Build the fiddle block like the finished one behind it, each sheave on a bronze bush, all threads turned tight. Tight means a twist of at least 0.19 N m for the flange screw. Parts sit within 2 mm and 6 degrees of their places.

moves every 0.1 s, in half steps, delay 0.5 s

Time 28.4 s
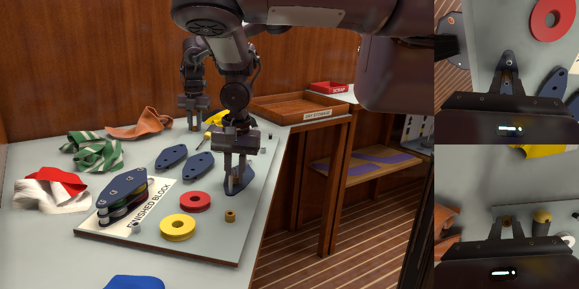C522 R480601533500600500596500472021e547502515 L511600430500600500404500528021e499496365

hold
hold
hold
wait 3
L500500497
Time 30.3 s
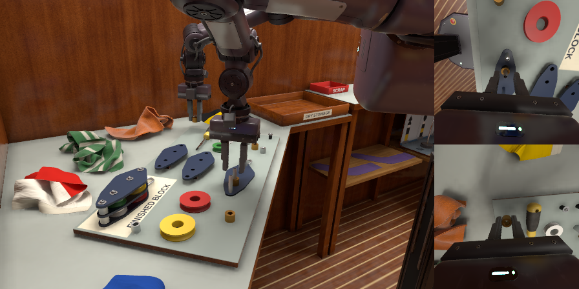C522 R481587529500600500596500472021e552492520 L509587428499600500404499528031e499488361

R543494398500500500500 L447526448
R543496398 L469540468e500516490
R542496399 L490542490e495518507
R543498401e477494478 L502528499e496514511
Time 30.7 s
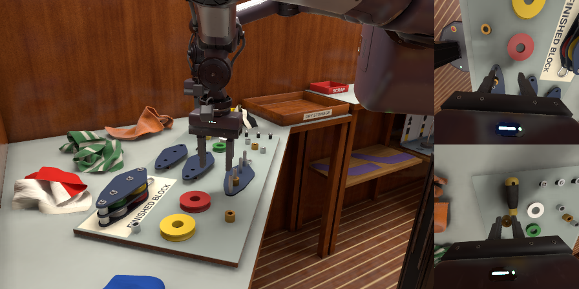C522 R490584508500600500596500472021e558489525 L496584415500600500404500528065e501486347

R545498399e472484469
R543496398
R542494396
R542496399e462502456
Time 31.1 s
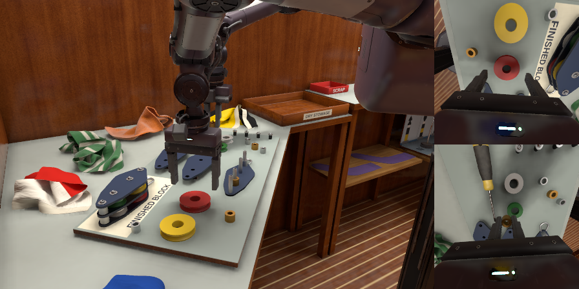C522 R499583485500600501596500472021e557488524 L488592408500600500404500528084e501489343

R538496404e460484445
R534500421e467486450
R527504442e477498465
R516504469
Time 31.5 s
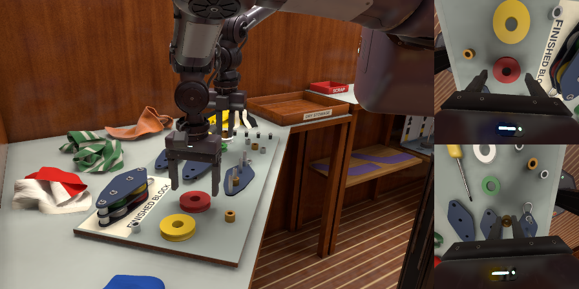C522 R508583463500600500596500472021e550486517 L488593407500600500404500528084e501489343

hold
hold
hold
hold
